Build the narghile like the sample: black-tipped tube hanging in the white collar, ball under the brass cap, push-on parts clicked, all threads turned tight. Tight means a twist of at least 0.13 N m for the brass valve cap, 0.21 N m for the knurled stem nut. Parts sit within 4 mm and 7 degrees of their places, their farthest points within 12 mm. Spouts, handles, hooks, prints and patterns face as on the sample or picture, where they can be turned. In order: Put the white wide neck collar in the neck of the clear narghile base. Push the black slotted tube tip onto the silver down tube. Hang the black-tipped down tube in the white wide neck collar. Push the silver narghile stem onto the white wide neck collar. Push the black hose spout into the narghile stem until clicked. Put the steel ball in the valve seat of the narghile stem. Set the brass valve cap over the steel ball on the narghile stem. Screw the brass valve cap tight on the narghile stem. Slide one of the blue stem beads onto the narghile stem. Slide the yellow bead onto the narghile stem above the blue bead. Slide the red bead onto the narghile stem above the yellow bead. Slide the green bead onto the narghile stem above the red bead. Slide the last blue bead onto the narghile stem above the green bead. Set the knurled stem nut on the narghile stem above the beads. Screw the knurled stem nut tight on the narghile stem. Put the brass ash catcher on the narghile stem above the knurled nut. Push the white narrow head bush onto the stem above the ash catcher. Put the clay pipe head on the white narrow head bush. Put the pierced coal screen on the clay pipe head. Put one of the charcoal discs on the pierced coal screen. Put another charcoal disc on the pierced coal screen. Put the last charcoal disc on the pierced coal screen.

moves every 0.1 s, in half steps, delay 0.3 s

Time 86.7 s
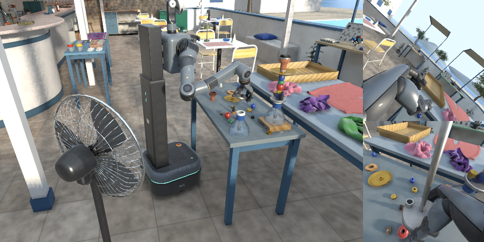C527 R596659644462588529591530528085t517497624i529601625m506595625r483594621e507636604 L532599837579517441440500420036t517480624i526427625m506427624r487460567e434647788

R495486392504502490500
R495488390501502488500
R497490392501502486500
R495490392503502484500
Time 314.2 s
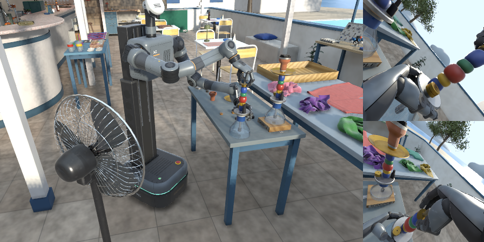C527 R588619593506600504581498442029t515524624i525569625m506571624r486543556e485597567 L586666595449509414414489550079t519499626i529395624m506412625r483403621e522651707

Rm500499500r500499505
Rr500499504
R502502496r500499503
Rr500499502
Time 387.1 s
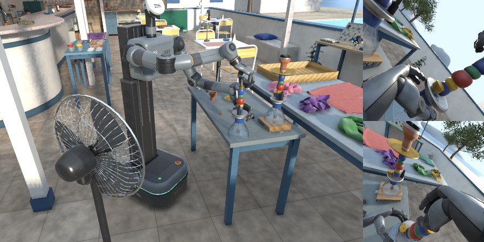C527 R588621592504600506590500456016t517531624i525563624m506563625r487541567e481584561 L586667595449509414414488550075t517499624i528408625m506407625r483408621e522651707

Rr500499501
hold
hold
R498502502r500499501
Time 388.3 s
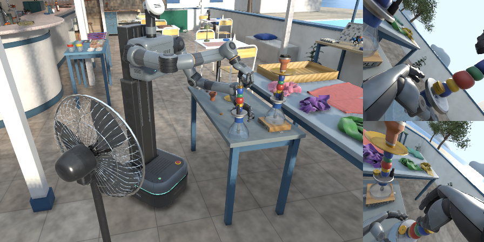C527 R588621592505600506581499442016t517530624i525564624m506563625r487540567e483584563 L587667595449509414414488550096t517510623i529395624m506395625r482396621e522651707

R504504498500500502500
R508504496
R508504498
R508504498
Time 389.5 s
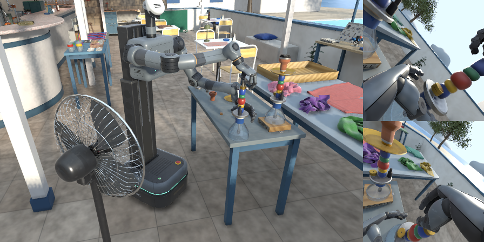C527 R592622589504600506581500442017t517530624i525564624m506563625r487539567e485584565 L588666594449509414414488550096t517517620i530390621m506389622r482389619e524650706

hold
hold
hold
hold
hold
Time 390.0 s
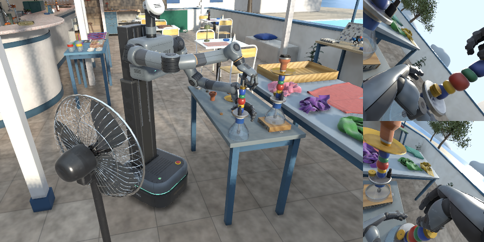C527 R593622589504600506581500442017t517530624i525564624m506563625r487540567e486584566 L588665594449509414414488550096t517517620i530390621m506389622r482389619e524650706

R498498500
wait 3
R500496500t500494500i500505500m500505500
R500492500t500489500i501511500m500511500
R502490500t500484500i501516500m500516500
R502492500t500484500i502516500m500516500
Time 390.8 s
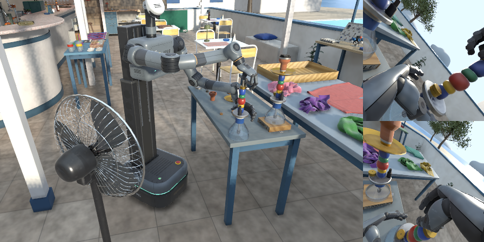C527 R593622589504600506581500442017t517530624i525564624m506563625r487540567e486584566 L588665594449509414414488550096t517517620i530390621m506389622r482389619e524650706

Rt500488500m500511500
Lt500501500i500499500m500499500r500499500
L500500498500504500500
L500498494500510500500
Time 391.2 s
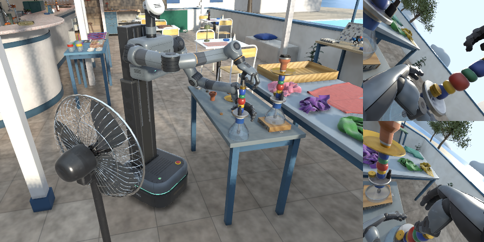C527 R593620588504600506581500442046t517516624i526578625m506578625r487540567e486583566 L588665594449509414414488550096t517517620i530390621m506389622r482389619e524650706

L499496488500520500500
L497498482500526500500
L495498480498530500500
R498500498 L493498478498530500500
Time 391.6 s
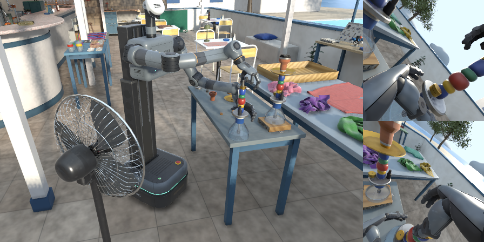C527 R593620589504600506581500442058t517509624i527584624m506584625r487540567e486583566 L588665593446509416416488553096t516518620i530388621m506388622r481388619e525649705

R492498498500496500500 L487496479500526498500
R486498497500490500500 L483498481500522498500
R482498495500486500500 L483500485500516500500
R480498493500486500500 L487500489500510500500
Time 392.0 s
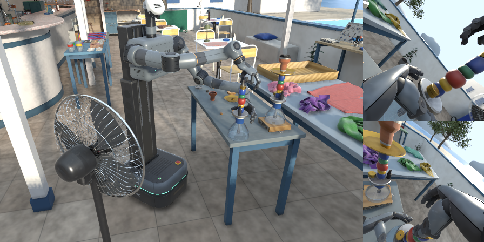C527 R593620589504600506581500442058t517509624i527584624m506584625r487540567e486583566 L587665590429508430429489570096t516518620i530389621m506388622r481388619e534643696

R478498493500486500500 L494502494
R478498495500484500500
R480498495502484500500e475496477
R482500495502486500500t500504500i500497500m500497500
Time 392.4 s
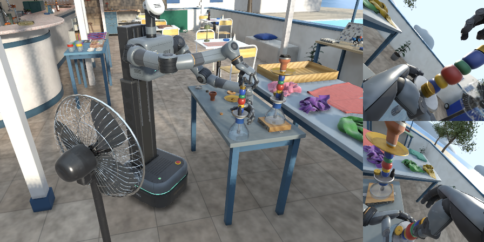C527 R589620587504600506586500449058t517509624i527584624m506584625r487540567e482584562 L583664587421508439439489578096t516518620i530389621m506388622r481388619e538638689

R486504495500490500500t500506500i499494500m500495500
R492510496m500495500
R498506500500498500500t500504500i500496500m500496500
Rt501509499i500496500m500495499r500500499
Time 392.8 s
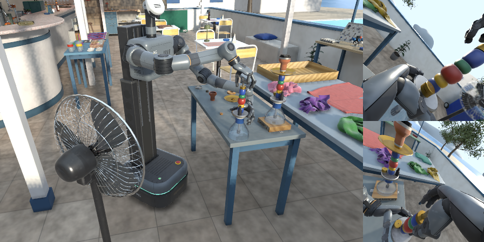C527 R585619586503600506591500458058t517509624i527584624m506584625r487540567e477584557 L583665586421508439439489578096t516518620i530389621m506388622r481388619e538638689

Rt500501500i500499500m500498500r500500499
Rt500506499i500496500m500496499
Rt500497500i500501500m500501500r500500501
Rt500498500r500500501
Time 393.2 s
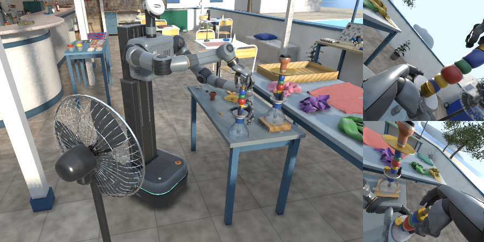C527 R584621586503600506592500462044t517516624i526577624m506578625r487540567e476585556 L583665586421508439439489578096t516518620i530389621m506388622r481388619e538638689

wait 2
Rt500503500i500497500m500498500 L500500500t500496502i499506503m500503502r500504502
Rt500505500i500498500r500500499 L500502500t500493503i499507503m500505503r501507502
Rt501517497i499492499m500493498r500500498 Lm500505502
Rt500501500i500499500m500500501r500500499 Li500502501m500501500r501506501
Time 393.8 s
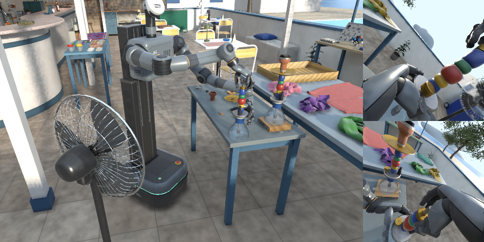C527 R584621586503600506592500462043t517517624i526577624m506577624r487540567e476585556 L583665586421508439439489578096t516518620i530389621m506388622r481388619e538638689

Rt501511498i500494499m500494499r500500499 Lt500488503i500507502m500502500
R500500498t502518495i499491498m500492498r500500497 Lt500478504i499513504m500505501
Rt503532488i499484496m500484494 Lt501464503i499521505m500510501
Rt504535485i499484495m500486494r500500497 Lt502460500i498525504m500511500
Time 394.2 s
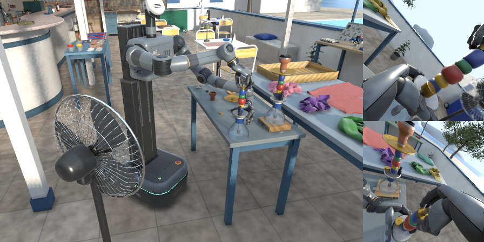C527 R584621586503600506592500462032t517524623i526572624m506573624r487540566e476585556 L583665586421508439439489578096t517511622i529393623m506392624r482396621e538638689

Rt505536484i499482495m500484494r500500497 Lt502460500i498530505m500512501
R502498498 Lt502459499i497533504m500510500r501506500
Rt506536484i498481494m500483494r500500497 Li497533504r501507500
Rr500500497 Li497533504
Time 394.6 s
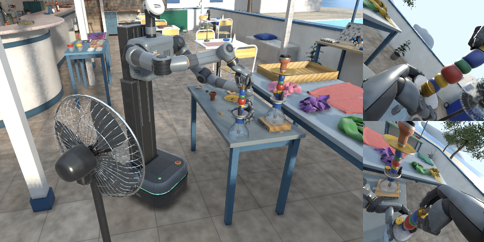C527 R584621586503600506592500462023t516529622i525568623m506568622r487540562e476585556 L583665587421508439439489578085t516500625i529395623m506403625r482397621e538638689

hold
hold
R502500502500496500500r500501499 L500500500500496500500
R502498504500494500500 L500500504500494500500
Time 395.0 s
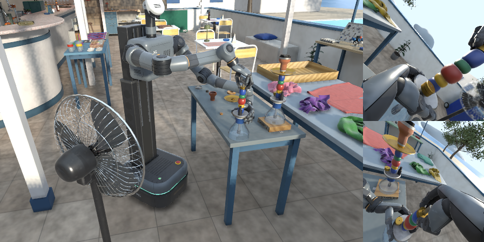C527 R584621586503600506592500462022t516529622i525567624m506568623r487540559e476585556 L583665587421508439439489578080t516500625i529396624m506411625r483403621e538638689

R502498506500492500500 L498500506500490498500
R502498508500488500500r500501499 L498500508498488498500
R500498510500486500500 L498500510498486498500
R500498510500486500500 L498498510500484498500t504461499
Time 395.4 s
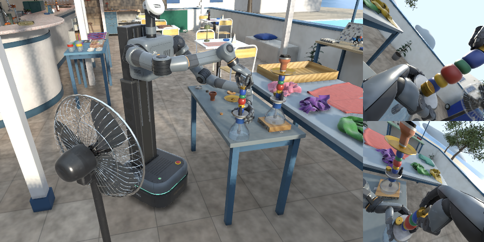C527 R584621586503600506594500465022t516529622i525567624m506568623r487541558e476585556 L583665587423509437437488576080t515500625i529396624m506411625r483404621e537639690

R502498510500484500500 L498500510500484498500
R502498510500482500500 L498498510498482498500
R503498512502482500500 L499498512498480500500e473520533
R501498512502482500500 L497498512498480500500e473518533
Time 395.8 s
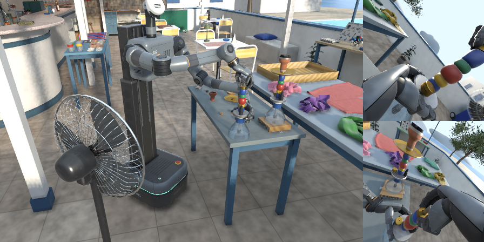C527 R585621588502600506597500475022t516529622i525568624m506568623r487542557e476585556 L584665588430509429429488569080t515499625i529396624m506411625r483404621e532644696

R501498512500480500500 L499498512498480498500
R503498512500480500500 L499498512498480498500
R503498512500480500500 L499498512498480498500
R503498512500482500500t508536483r500501500 L498500510500480498500t505462499i497533504
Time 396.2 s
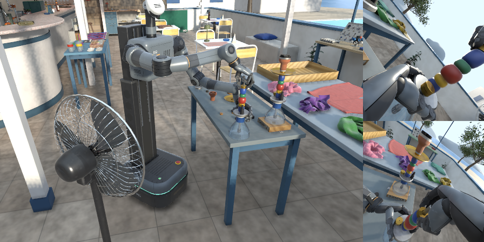C527 R585621590501600507599500489022t516529622i525568624m506568623r487542557e476585556 L584665591441509420420488558080t515499625i529396624m506411625r483404621e527648703

R502498510500482500500 L498500510500482498500
R500498510500482500500 L496498510498482498500
R500498510500484500500 L496498508498482498500
R500498510502486500500 L498498508500484498500
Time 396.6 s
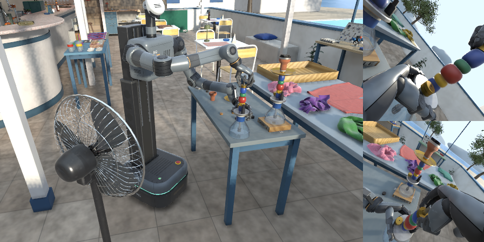C527 R586621592500600507600500504022t516529622i525568624m506568623r486542557e477585557 L585665593453509412412488546080t515499625i529396624m506411625r483404621e521651709

R502498508502488500500 L498498506500486498500
R502498508500488500500 L498500506498488498500
R500498508500490500500 L498500506498490500500
R500500506500492500500 L498500504500490498500
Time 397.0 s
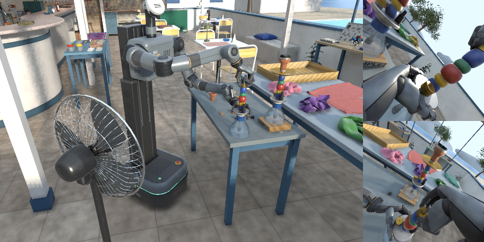C527 R586621594499600507599500516022t517529622i525568624m506568623r486543557e477586557 L585665595464509407407488535080t516500625i529396624m506411625r483404621e515654711

hold
hold
hold
R498498502500512500500 L498502500e502500504
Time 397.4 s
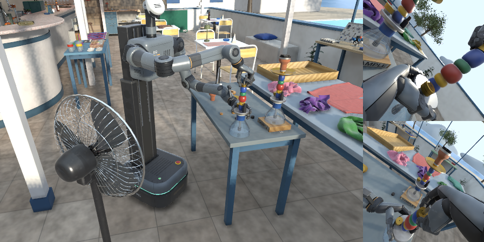C527 R587621595499600507597500523022t517529622i525568624m506568623r486543557e478586558 L585665596470509405405489528080t516499625i529396624m506411625r483404621e510656711

R498498502500522500500e498490496 L498506500500500500500e502500504
R498500502498532500500 Le500500502
R500500500498540500500
R500500500500546502500
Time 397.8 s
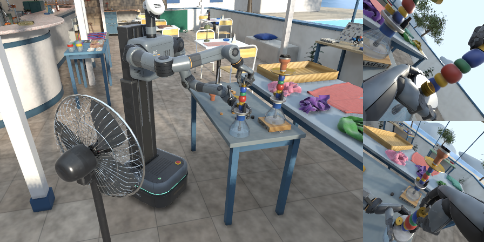C527 R587621595499600507598500519022t516529622i525568624m506568623r486543557e478586558 L585665596471509405405489528080t516500625i529396624m506411625r483404621e510656711

R500500496500548502500 Lt505462499i496534504
R500500494500548500500t506535484i499484495m500480492
R500500492498544500500 L498506500
R500500492498528500500t504534484i499487496m500475490
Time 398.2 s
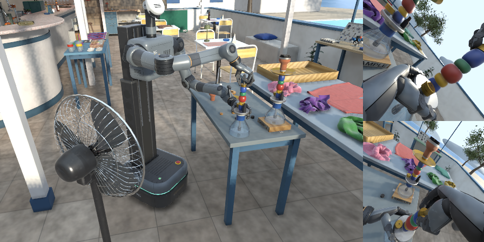C527 R587621596501600507599500489021t517530622i525565623m506570624r486543557e479585558 L585665596471508405405489528080t516499625i529396624m506411625r483404621e511656711

Rt500525489m500474490
Rt498516493m500485495
Rt497511496i499492498m500490497 L506510508
Rt496505499i500495500m500493498r500500499
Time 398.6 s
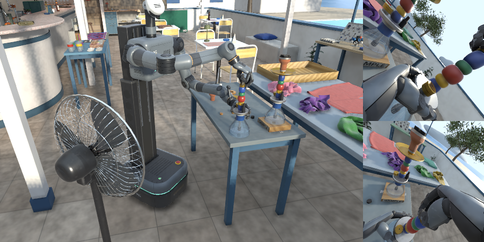C527 R587621596503600506594499465000t523547617i524557622m506562622r486543557e481584560 L584664595471509405405490528080t516500625i529397624m506411625r483404621e510656711

Rt495500501i500497501m500494499 L506510508502498504500
Rt495497501i500498500m500496499
Rt495495502i500498500m500496499
Rt495495502i500499500m500497499r500500501
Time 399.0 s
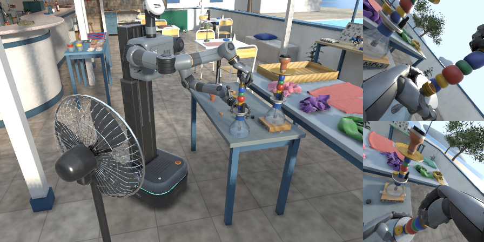C527 R587620596504600506594499465000t523547619i525558623m506561623r486543556e481584560 L584664595471509405405491528080t516500625i529397624m506411625r483404621e510656711

Rt494489503i500504500m500502500r500499503
Rt494478504i501512501m500511501r500497506
Rt494471504i502517501m500516501r500499506
Rt494469503i501516500m500515500r500498507
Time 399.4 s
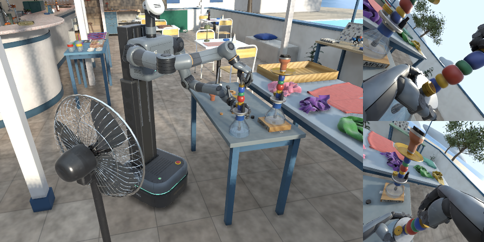C527 R587620596504600506594499465000t523545620i525559624m506561624r486543556e481584560 L584664595471509405404491528080t516500625i529397624m506411625r483404621e510656711

Rt493469502i501509500r500500506
hold
Rt499497500m500501500r500500502
Rt501504500
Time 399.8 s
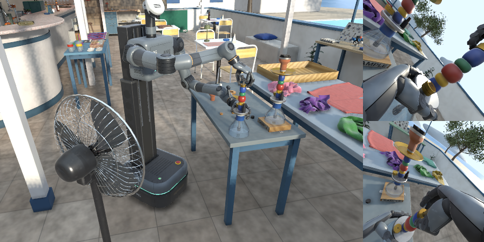C527 R587621595503600506593499464040t518520624i526576625m506576625r487540564e481584560 L585665595472509405404489527080t518501625i529397624m506411625r483404621e510656711

Rt501506500 Lt502461499i497534503
hold
hold
Rt500501500 L502502500500504500500
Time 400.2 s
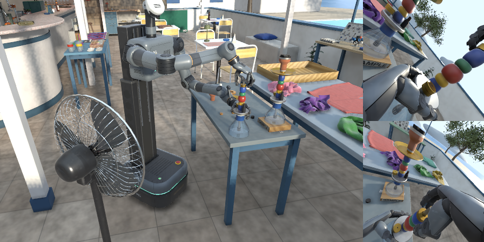C527 R587621595503600506594499465049t516513623i526578625m506578624r487540567e480584560 L585665595472509405404489527080t518500625i529397624m506411625r483404621e510656711

L502500500500506500500
L502498500500508500500
L500498500500508500500
L500498500
